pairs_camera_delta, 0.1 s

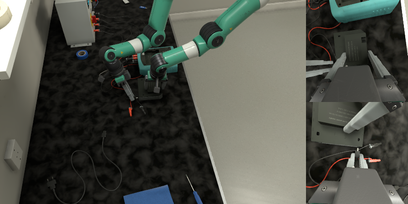R -100 -25 1439, 38 74 56, 8 57 -82, 14. L 7 -72 1451, -8 35 93, 100 -2 9, 70. Base. Camera 1074, -4 -67 -74

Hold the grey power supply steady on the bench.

R: position x=+3 y=+0 z=+1 rotation rx=-0.4 ry=-0.1 rz=-0.6 grip=-14 | L: position x=+0 y=+0 z=+0 grip=-18 | base forward=+0 left=+0 turn_left=+0.0
